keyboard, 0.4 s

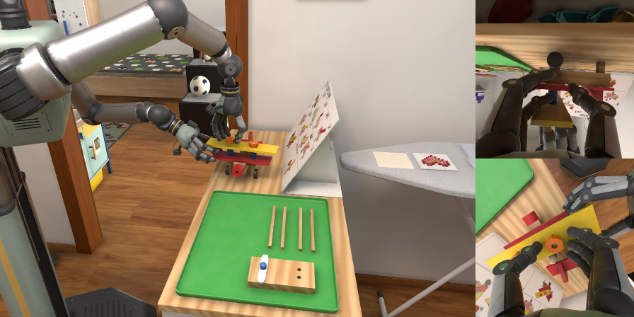R -31 511 1116, -2 100 -1, -76 -1 65, 40, tips 0 -30 144, 23 28 146, 0 28 146, -23 28 146. L -86 580 1133, 83 50 -25, 29 0 96, 48, tips 0 30 145, 23 -10 143, 0 -35 147, -23 -9 143. Base. Camera 659, -1 47 88, 100 1 0

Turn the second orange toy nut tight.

R> d1 w2 i1 q46 x1 L> x15
